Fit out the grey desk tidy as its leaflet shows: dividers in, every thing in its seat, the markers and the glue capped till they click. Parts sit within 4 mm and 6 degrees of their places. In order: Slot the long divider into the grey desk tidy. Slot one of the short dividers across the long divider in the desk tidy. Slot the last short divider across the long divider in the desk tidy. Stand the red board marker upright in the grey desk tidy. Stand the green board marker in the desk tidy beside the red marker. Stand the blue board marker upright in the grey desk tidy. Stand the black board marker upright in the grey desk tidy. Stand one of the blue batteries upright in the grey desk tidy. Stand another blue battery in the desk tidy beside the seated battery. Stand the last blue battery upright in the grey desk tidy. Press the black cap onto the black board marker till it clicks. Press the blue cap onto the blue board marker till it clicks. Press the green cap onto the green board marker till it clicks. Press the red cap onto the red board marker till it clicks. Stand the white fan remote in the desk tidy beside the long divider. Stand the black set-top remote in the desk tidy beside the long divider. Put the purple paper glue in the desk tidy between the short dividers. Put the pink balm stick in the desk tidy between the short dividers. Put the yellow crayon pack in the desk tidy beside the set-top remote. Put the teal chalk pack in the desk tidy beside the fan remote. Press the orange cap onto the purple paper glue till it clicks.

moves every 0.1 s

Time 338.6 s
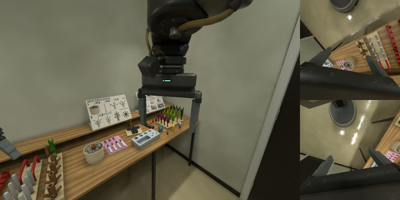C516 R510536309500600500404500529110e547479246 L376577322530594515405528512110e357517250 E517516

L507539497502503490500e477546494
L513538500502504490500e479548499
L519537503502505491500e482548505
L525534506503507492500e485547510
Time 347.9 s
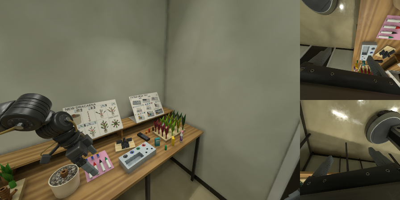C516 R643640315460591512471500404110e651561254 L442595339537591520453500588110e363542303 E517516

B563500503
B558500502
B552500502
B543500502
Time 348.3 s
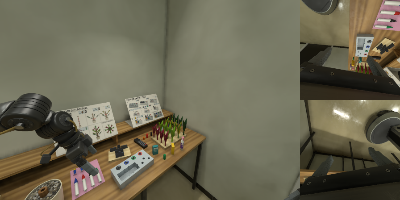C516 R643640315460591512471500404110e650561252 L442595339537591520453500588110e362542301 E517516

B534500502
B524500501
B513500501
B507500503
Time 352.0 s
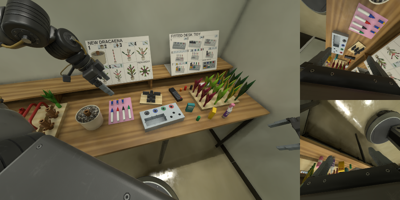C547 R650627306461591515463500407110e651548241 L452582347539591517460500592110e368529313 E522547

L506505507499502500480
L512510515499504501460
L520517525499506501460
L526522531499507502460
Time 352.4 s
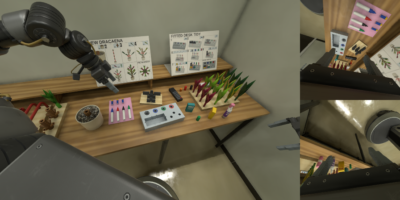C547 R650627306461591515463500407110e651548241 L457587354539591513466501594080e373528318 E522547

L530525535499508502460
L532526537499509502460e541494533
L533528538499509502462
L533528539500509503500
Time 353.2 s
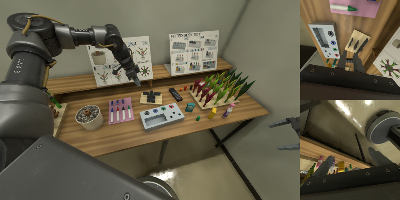C547 R650627306461591515463500407110e651549240 L483610384533594501490502599020e410529343 E522547

L533528537501508503500
L532530536501508504500
L532532535501508504500
L529535533502507503500
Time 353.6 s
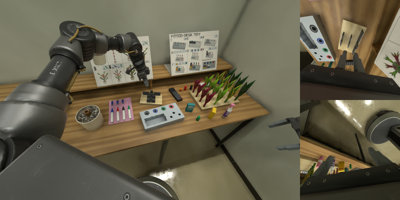C547 R650627306461591515463500407110e651549241 L496622398528596498502502600020e436535350 E522547

L524538527502505502500
L517539519502504502500
L510533511
L505524505
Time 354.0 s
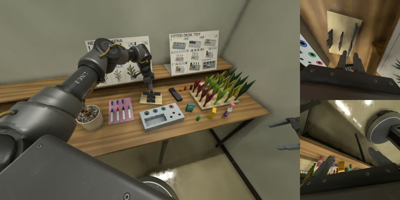C547 R650627306461591515463500407110e651549240 L502636405526597498506501600020e455548351 E522547

L501512502
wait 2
L499500500
hold
L499504500
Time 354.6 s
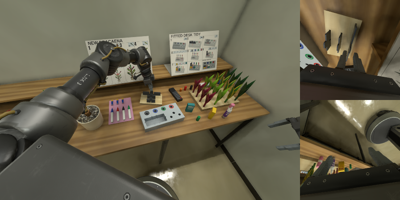C547 R650627306461591515463500407110e651549241 L502639405526597498506500600020e456551351 E522547

L500510499
L500514499
L500515500
L499511500500501500479
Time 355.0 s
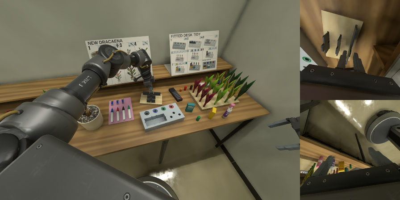C547 R650627306461591515463500407110e651549241 L502643405526597498506500600020e457554351 E522547

hold
hold
hold
L500495500
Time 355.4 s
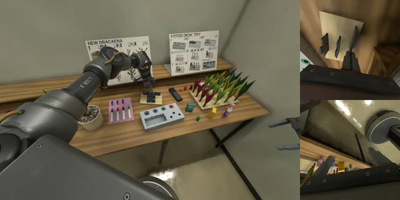C547 R650627306461591515463500407110e651549241 L502645405526597498507500600003e457556351 E522547

L500486500
L500472499500499500500
L500460496
L501455487499498500500
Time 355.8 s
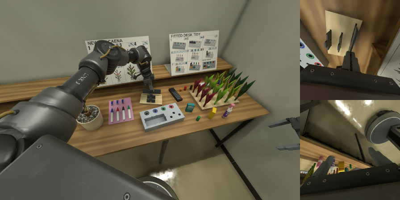C547 R650627306461591515463500407110e651549241 L502635404526597498506500600003e454548351 E522547

L503455474497495499500
L503464460495492499500
L504473448494491499500
L505484440493490499500
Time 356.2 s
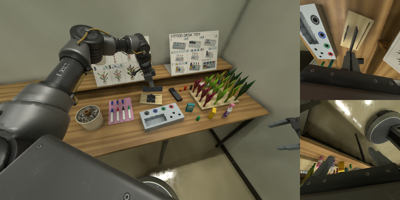C547 R650627306461591515463500407110e651549241 L503620390527596496497505600003e441537351 E522547

L506489437493489499500
L505494437493489499500e473501498
L505497436492489499500e479502498
L505503438493489500500e485505499
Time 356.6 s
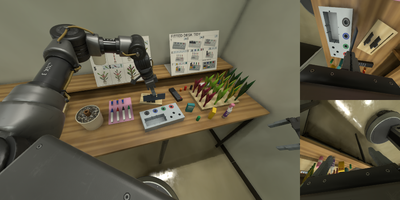C547 R650627306461591515463500407110e651549241 L506617366529595493482513597003e429537350 E522547

L504511442493489500500e493510500
L503522451494491500500
L503532465496494500500
L501537478497496500500
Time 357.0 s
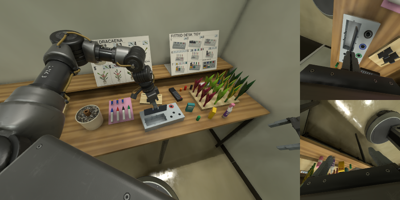C547 R650627306461591516463500407110e651548241 L507624346530595490470520593003e427542351 E522547

L500531490
L500521496
hold
hold
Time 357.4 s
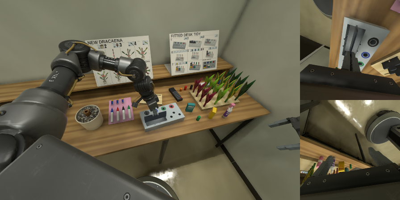C547 R650627306461591515463500407110e651548240 L507633343531595489468521592003e428549351 E522547

hold
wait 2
L499502500
L499503500
L499503500
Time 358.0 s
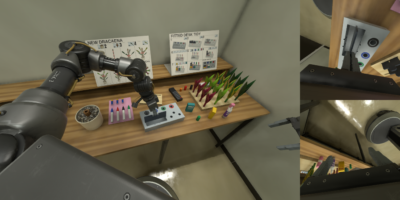C547 R650627306461591515463500407110e651548241 L507634343531595489468521592003e427549351 E522547

L500502501
L500501502
L501501502
L501501502502500500500
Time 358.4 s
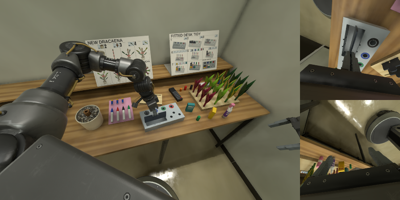C547 R650627306461591515463500407110e651548241 L507634344531594488468522592003e427550351 E522547

L501501501504500500500
L500502500505500501500
L500502499507500502500
L500503498508500502500
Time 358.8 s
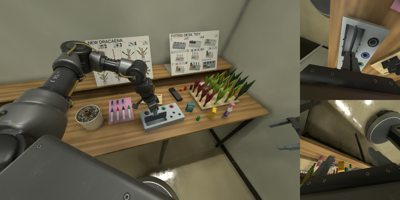C547 R650627306461591516463500407110e651548241 L508635344530595494468516593003e429549351 E522547

L500503497508500502500
L501504497507500502500
L501503497507500503500
L501503497507500503500
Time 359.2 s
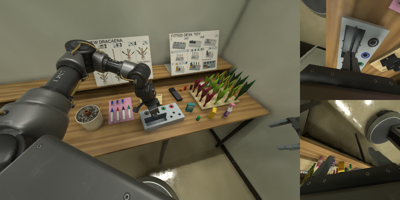C547 R650627306461591515463500407110e651548241 L508636342527596504467505594003e433549352 E522547

L500504498506500502500
L500505499
L500506500
L500506500
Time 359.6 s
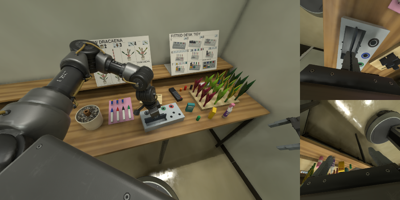C547 R650627306461591515463500407110e651548241 L508638342525596509467500595003e436549352 E522547

L500506500
L500505500
L500505500
L500505500e502499500
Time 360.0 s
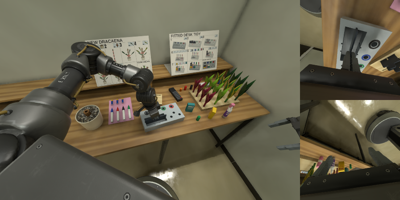C547 R650627306461591515463500407110e651548241 L508640342525596509467500595003e436551352 E522547

L500506500e501502500
L500505500e501504501
L500505500e501504501
L500505500
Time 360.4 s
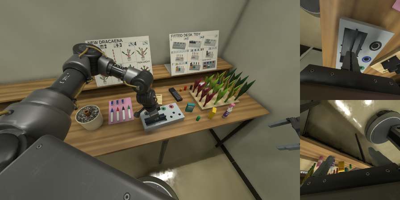C547 R650627306461591515463500407110e651548241 L508642341525596509467500595003e437552352 E522547

L500504500
hold
hold
L500500500500500500510
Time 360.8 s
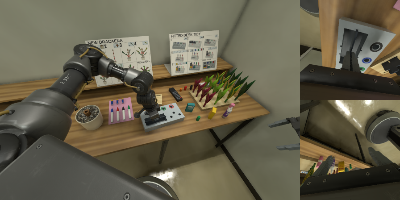C547 R650627306461591515463500407110e651548241 L508644341525597509467500595003e437553352 E522547

hold
hold
hold
hold
L499493500
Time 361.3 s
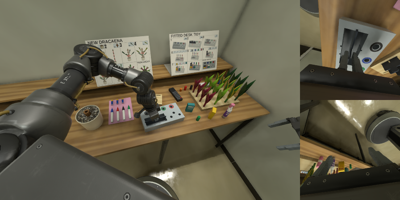C547 R650627306461591515463500407110e651548241 L508644341525597509467500595013e437553352 E522547

L499483500
L500468503500501500500
L499456506
L498453518499504502500
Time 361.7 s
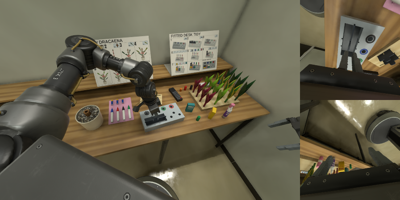C547 R650627306461591515463500407110e651548241 L508630343525597508469500595013e435545352 E522547

L495458532499507504503
L492469548499510507500e498473496
L490482558499512508503e507480497
L488493565499514509500e518486498
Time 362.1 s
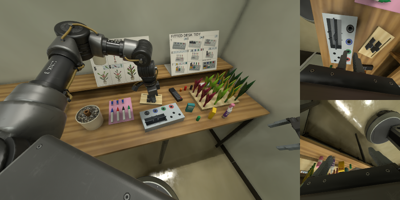C547 R650627306461591515463500407110e651548241 L504619363517599503483500599018e434534350 E522547

L488499566499514509500
L488506564500513509500
L488515560500512509500
L489529550500510508500
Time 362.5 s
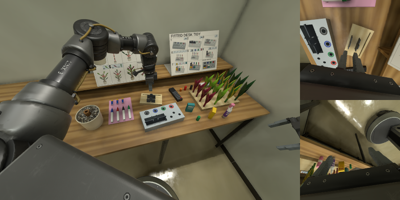C547 R650627306461591516463500407110e651548241 L500621385506600500499500600018e448534350 E522547

L493541535501508506500
L496543520501505504500
L497536509
L498522503
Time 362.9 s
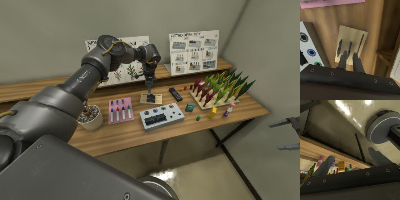C547 R650627306461591515463500407110e651548240 L497637395501600499507501600018e460545350 E522547

L499510500
hold
hold
hold
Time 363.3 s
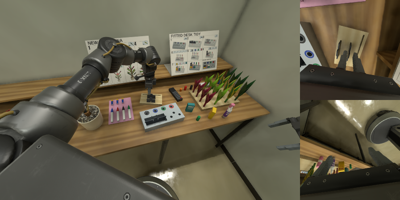C547 R650627306461591515463500407110e651548241 L497638395500600500507500600018e460547350 E522547

L500509500
L500517500
L500521499
L500518500500500500482
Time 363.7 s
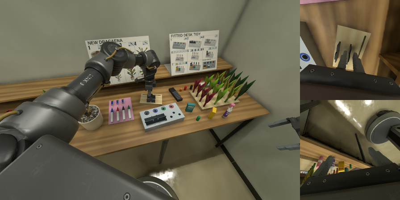C547 R650627306461591515463500407110e651548241 L498644395501600500507500600018e461551350 E522547

L500511500
L500504500
hold
hold
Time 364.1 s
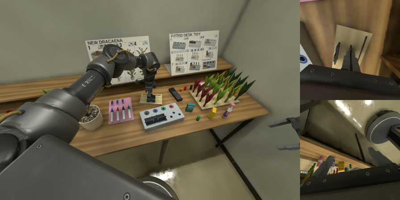C547 R650627306461591515463500407110e651548241 L498646395500600500507500600003e462553350 E522547

hold
L499498500
L500490500
L500480500
L500466497501503500500e490471501
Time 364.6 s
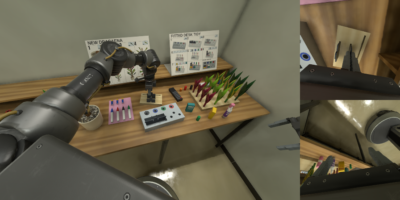C547 R650627306461591515463500407110e651548240 L498641395500600500507500600003e461550350 E522547

L501458492501506499500e485462500
L501456482502513498500e473460500
L502462471503520497500e464463499
L502472461503526496500
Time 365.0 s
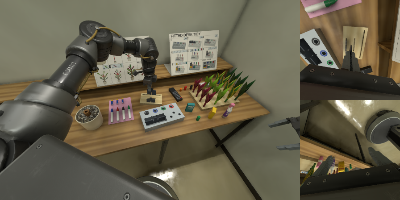C547 R650627306461591515463500407110e651548241 L498625387504600504528495596003e451535350 E522547

L502483455503529495500
L502491451503531495500
L503494450504532496500
L503495449504532497500
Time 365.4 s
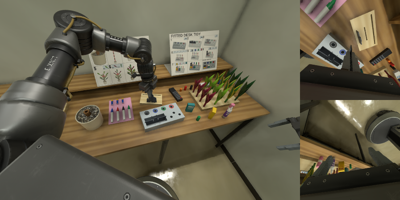C547 R650627306461591515463500407110e651548241 L499621368512599506565488575003e438528349 E522547

L503497448504531497500e484491497
L503501450504530497500e490494498
L502508453503528497500e496499499
L502521463503523498500
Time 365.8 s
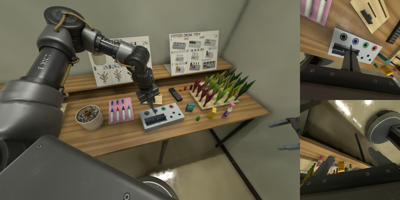C547 R650627306461591515463500407110e651549241 L501622350518598506587482547003e434526348 E522547

L502531474502516498500
L503532485501509499500
L501525494
L501514498
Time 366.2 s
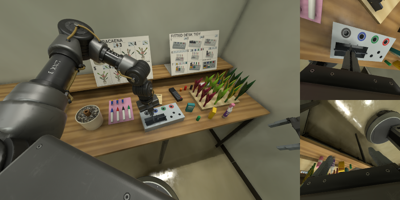C547 R650627306461591515463500407110e651548240 L501633343520598505592480532003e436534350 E522547

hold
L500500500
hold
hold
L499501501
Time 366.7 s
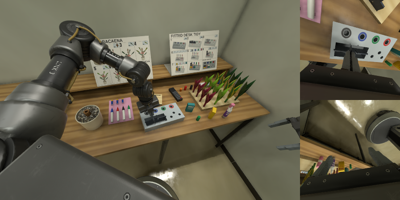C547 R650627306461591515463500407110e651548241 L502634343520598505592480533003e436535350 E522547

L499503501
L499505500501501500500
L499505500
L499503500500500500500
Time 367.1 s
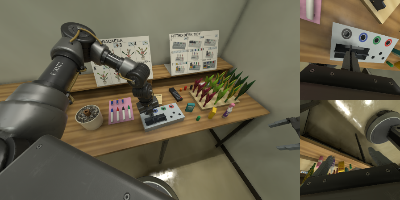C547 R650627306461591515463500407110e651548241 L501636343520598506593479532003e436536350 E522547

L498501501
L497501501
L498501501500500501500
L499501501500501502500
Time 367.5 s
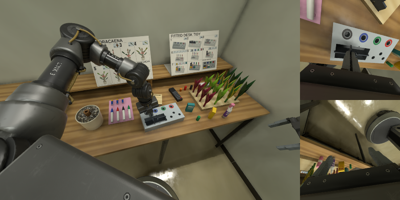C547 R650627306461591515463500407110e651548241 L501636343520598505592479532003e435537351 E522547

L500502501499501505500
L501503501499500507500
L502503501499500508500
L503504502499500508500
